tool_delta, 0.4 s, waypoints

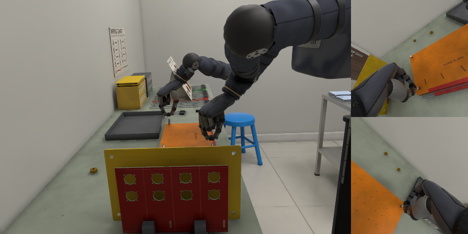R -45 315 1112, 0 100 0, -100 0 -6, 4, tips 16 33 124, 16 59 125, 7 45 63, -10 43 56, -22 41 51. L 96 315 827, 0 100 0, 99 0 16, 4, tips 16 -34 124, 16 -60 125, 7 -45 63, -10 -43 56, -22 -41 51. Base. Camera 448, -1 29 96, 100 5 0

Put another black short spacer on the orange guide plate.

R498500513500500500496t501516494i502485494m500499500r500499500l500500500 L502501513500500500496t501482494i503518493m500501500r500500500l501500500 B500500500
